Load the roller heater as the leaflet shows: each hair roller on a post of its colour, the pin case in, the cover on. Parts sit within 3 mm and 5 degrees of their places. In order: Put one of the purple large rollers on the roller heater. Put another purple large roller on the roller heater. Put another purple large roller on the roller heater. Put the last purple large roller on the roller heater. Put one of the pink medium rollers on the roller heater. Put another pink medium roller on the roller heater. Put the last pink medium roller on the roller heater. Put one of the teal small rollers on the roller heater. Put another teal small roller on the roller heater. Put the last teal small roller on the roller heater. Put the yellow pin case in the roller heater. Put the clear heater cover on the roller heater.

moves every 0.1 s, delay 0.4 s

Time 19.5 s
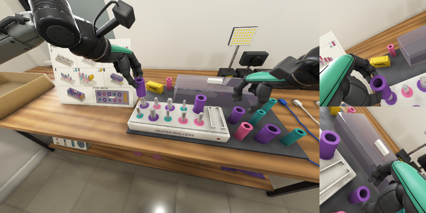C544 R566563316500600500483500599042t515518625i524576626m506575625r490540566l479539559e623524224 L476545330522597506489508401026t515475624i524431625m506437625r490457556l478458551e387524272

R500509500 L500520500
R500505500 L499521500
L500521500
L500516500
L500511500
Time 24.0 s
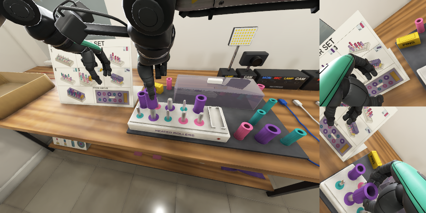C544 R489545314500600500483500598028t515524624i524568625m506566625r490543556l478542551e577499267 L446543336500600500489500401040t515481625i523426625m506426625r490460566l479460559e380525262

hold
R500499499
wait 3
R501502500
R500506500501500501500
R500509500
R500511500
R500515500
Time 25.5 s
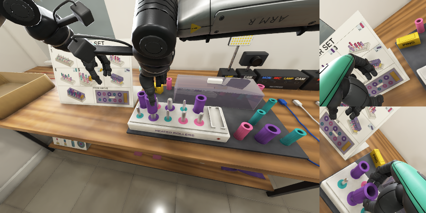C544 R489552314499600501483499598028t515524624i524568625m506566625r490543556l478542551e578501267 L446543336500600500489500401040t515481625i523426625m506426625r490460566l479460559e380525262

R500505499
hold
hold
hold
Rt502512498
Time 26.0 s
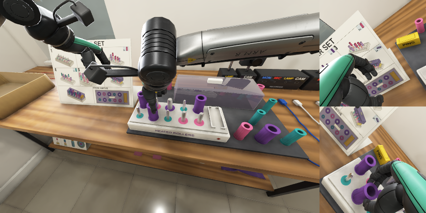C544 R489560314499600501483499598028t515524624i524568625m506566625r490543556l478542551e578504269 L446543336500600500489500401040t515481625i523426625m506426625r490460566l479460559e380525262

Rt502509498i499495499m500497499
R500499500t501503500i500498500m500499500
Rt500499500i500501500m500501500
R500499500i500501500m500501500
Rt500499500i500502500m500502500
Rt500498500i500503500m500503500
R500498500t500495500i500505500m500507500r500499501l500499501
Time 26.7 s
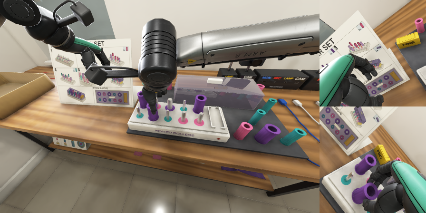C544 R489560314499600501483499598030t515522625i524569626m506567625r490543556l478542551e578505269 L446543336500600500489500401040t515481625i523426625m506426625r490460566l479460559e380525263

R501489499t500496500r500499502
R505480498t500498500r500498506l501498505
R519477495r500499504l501499504
R535480492500499500500t500501500
R548486490500498500500r500500502l501499503e543500474
R554493488e548504468
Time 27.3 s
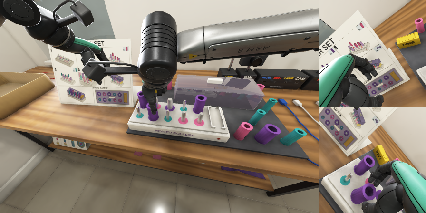C544 R490557314499600501483499598041t515518624i524575626m506574625r490542557l478541552e578504269 L446543336500600500489500401040t515481625i523426625m506426625r490460566l479460559e380525262

R556498488r500500502e547509465
R556501487499499499500r500500502l500500502
R556504487499498499500r500500502
R556506488r500500502
R555507488499499499500r500500502
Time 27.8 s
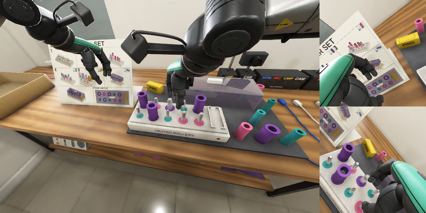C544 R510550310498600502481498598041t515519624i524575626m506575625r490541563l479539557e595503258 L446543337500600500489500401040t515481625i523426625m506426625r490460566l479460559e380525262

R555508488499499499500l500500501
R555509488
R555510488499498499500
R554511488
R553512489
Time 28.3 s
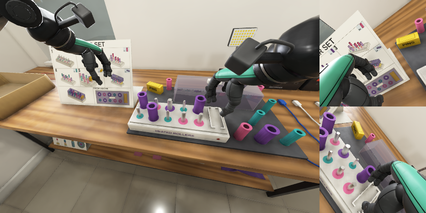C544 R539553304499600501479499598041t515519624i524575626m506575625r490541566l479539559e616514236 L446543337500600500489500401040t515481625i523426625m506426625r490460566l479460559e380525262

R549512490500499500500
R543512491
R531511493500499499500
R520510495499499499500
R509506498
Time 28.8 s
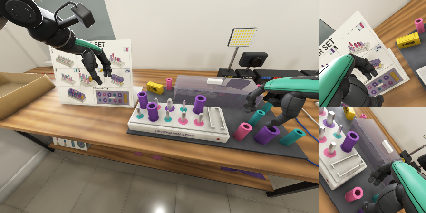C544 R567559298499600501477499597041t515519624i524575626m506575625r490541566l478539560e625526210 L446543337500600500489500401040t515481625i523426625m506426625r490460566l479460559e380525263

hold
R500500500
hold
hold
hold
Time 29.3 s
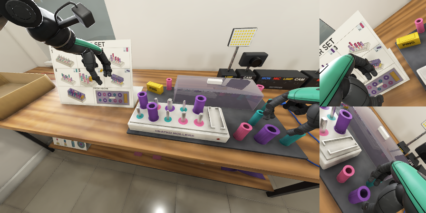C544 R580563295500600500475500597041t515519624i524575626m506575625r490541566l478539560e625531198 L446543337500600500489500401040t515481625i523426625m506426625r490460566l479460559e380525263

R500500501
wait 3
R499505500
R499511500
R499516500
R500516500
R500513500
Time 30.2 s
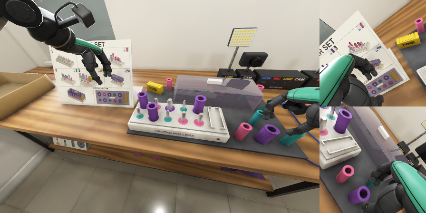C544 R580563295500600500475500597041t515519624i524575626m506575625r490541566l478539560e625531198 L446543337500600500489500401040t515481625i523426625m506426625r490460566l479460559e380525263

R500508500
R500504499
hold
R500500500
hold
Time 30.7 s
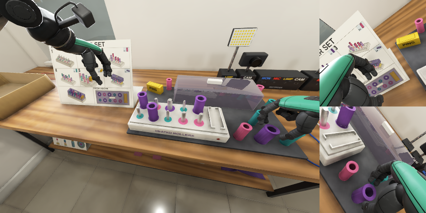C544 R579570296500600500475500597041t515519624i524575626m506575625r490541566l478539560e625531197 L446543337500600500489500401040t515481625i523426625m506426625r490460566l479460559e380525263

Rt500503500i500496500m500497500
Rt500505500i500494500m500495500
Rt500505500i500494500m500495500
Rt500505500i500494500m500495500
Rt500499500i500494500m500495500
Rt500499500i499499500m500495500
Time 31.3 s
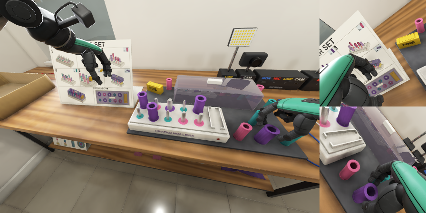C544 R579572296500600500475500597038t515520624i524573626m506574625r490541566l478539560e625531197 L446543337500600500489500401040t515481625i523426625m506426625r490460566l479460559e380525263

Rt500505499i499498499m500499499
Rt501511498i499497499m500499499r500500498l501501498
Rt501514497i500495498m500498498r500500497
Rt501510498i500495499m500497499l501500497
R500498500m500496499r500500497l501500497
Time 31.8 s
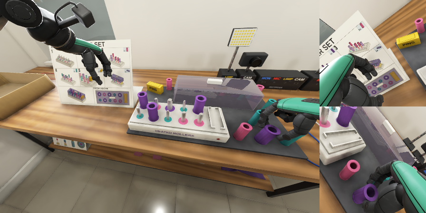C544 R579571296500600500475500597032t515520625i524567626m506567626r490541566l478539560e625531197 L446543337500600500489500401040t515481625i523426625m506426625r490460566l479460559e380525263

R500488500i499494499r500500497
R498476500l500500498
R491464502r500500497l500500498
R483458506500499500500t501510498l500500498
R473458511r500501497l500501498
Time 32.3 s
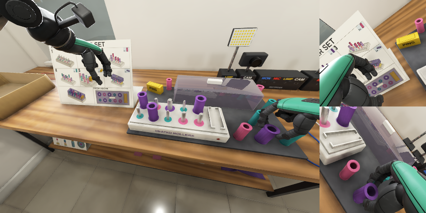C544 R579571296500600500475500597029t515524624i524568626m506568625r490541562l479539556e625531197 L446543337500600500489500401040t515481625i523426625m506426625r490460566l479460559e380525263

R464464515r500501497l500501498e498477540 Le500500501
R458472517m500495498e493473543
R454477518r500501498l500501499e489473546
R452484519t501511498i499493498l500501499e485477548
R451487520r499501499e481475545
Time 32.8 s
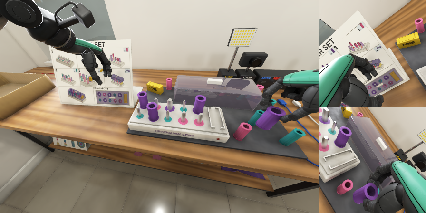C544 R571552299500600500474500597029t515524624i524568626m506568625r490541558l479540553e625527206 L446543337500600500489500401040t515481625i523426625m506426625r490460566l479460559e380525263

R450490520t502512498r499501499l500501499
R449493520
R449496520
R449499520
R450501521
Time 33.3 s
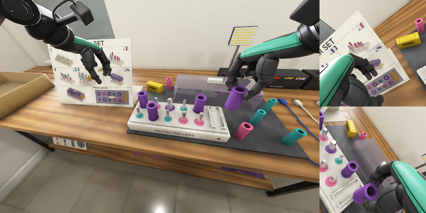C544 R547542308500600500474501597029t515523624i524567625m506568625r490542556l478541551e619513229 L446542336500600500489500401040t515481625i523426625m506426625r490460566l479460559e380525263

R451503520e463488533
R455505518e464490528 Le499497498
R461506515
R473507511
R483508507
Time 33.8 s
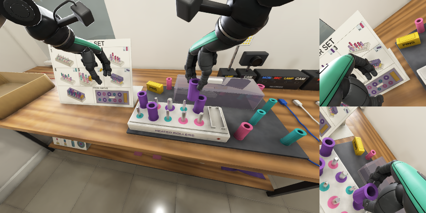C544 R520541319500600499474501597029t515524624i524567625m506568625r490543556l478542551e603505252 L446543336500600500489500401040t515481625i523426625m506426625r490460566l479460559e380525263

R492505504
hold
R500499500501500500500
hold
R500500499
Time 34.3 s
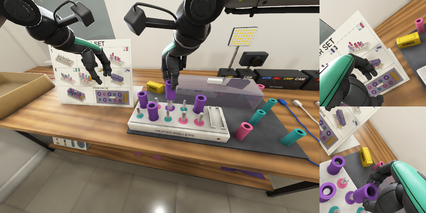C544 R505545325500600500474501597029t515524624i524567625m506568625r490543556l478542551e588502263 L446543337500600500489500401040t515481625i523426625m506426625r490460566l479460559e380525262

R501503500500500501500
R502505502499500502500
R501508502
R501511501
R500515499
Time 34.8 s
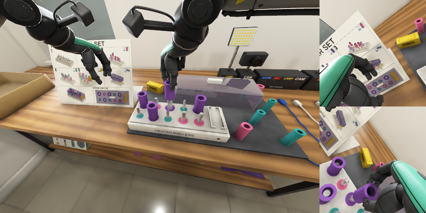C544 R504546325500600500474500597029t515524624i524567625m506568625r490543556l478542551e588502263 L446543337500600500489500401040t515481625i523426625m506426625r490460566l479460559e380525262

R500519500
R500521500
R500520500
R500515500
R500510499
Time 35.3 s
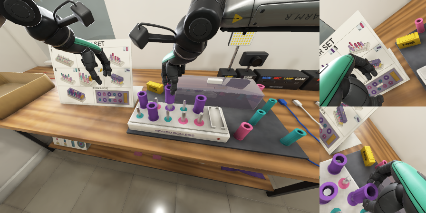C544 R505551326498600500474500597029t515524624i524567625m506568625r490543556l478542551e589505264 L446543337500600500489500401040t515481625i523426625m506426625r490460566l479460559e380525262

R500504499
hold
hold
Rt500506499i499497500m500498500 L505490503500502500500t500497500i500501500m500501500
R500499500t500501500i500499500m500499500 L512481507500504500500t501492499i500503500m500503500r500500499l500500499
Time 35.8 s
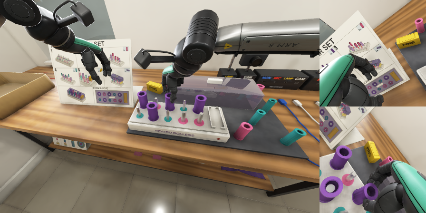C544 R505560326498600499474500597029t515524624i524567625m506568625r490543556l478542551e590508265 L446543337500600500489500401040t515481625i523426625m506426625r490460566l479460559e380525262

Rt500499500i500501500m500501500 L525479516500507500500t500498500i500501500m500501500r499500500l500501500
Rt500498500i500501500m500502500 L537484524500510500500i500501500m500501500r500500501
Rt500498500i500502500m500503500 L545492529500511500500r500500501l500500501
R501498500t500498500i500503500m500503500 L547498530501510500500
R506491501500502500500t500496500i500506500m500504500r500499504l500498503 L547504530501510500500e535493530
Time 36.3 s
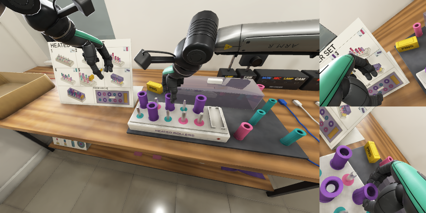C544 R505560326498600500474500597031t515522625i524568626m506568625r490543556l478542551e590509265 L449538339500600500486500401034t515477624i523428625m506428625r490460566l479460559e382523265

R515483503500504500500t500498500m500504500l500499503 L546508530501510500500
R530480506500506500500r500498507l501498506 L545512530501509500500
R543483510500507500500i499501500r500499504l501500504e521495482 L545515530501509500500
R551488512500508499500l500500503 L545519530501509500500
R554491513500508499500r500500502l500500502 L544522529501509499500
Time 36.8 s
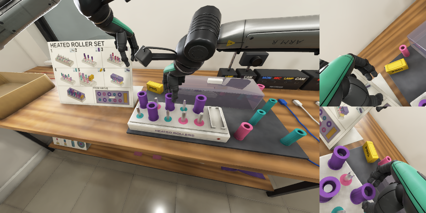C544 R506557326499600500476500597039t515519625i524573626m506573625r490542557l478541552e590508264 L472536354500600499467499405036t515478625i523428625m506428625r490460566l478461560e398519282

R554495513500507500500 L541528527501509499500
R554497513500507500500r500500502 L537532525502509500500
R554499513500507500500r500500502l501500501 L530535521502507500500
R554500513500507499500 L522535516501506499500e521512505
R554502513500507499500 L512529509501504499500
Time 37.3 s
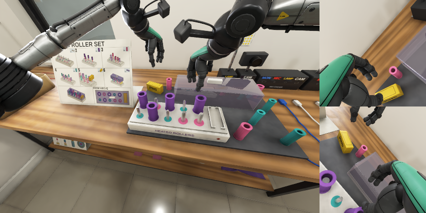C544 R530550332499600500488500599042t515518625i523575626m506575625r490541563l478540558e600507256 L495545369500600499452499412036t515478625i523428625m506428625r490460566l478461560e419520294

R554503512500507499500l500499501 L505521504501503500500
R554504512500507500500e511506488 L500512501
R554505513500507500500e509504491
R554506513500507499500
R554507513500507499500
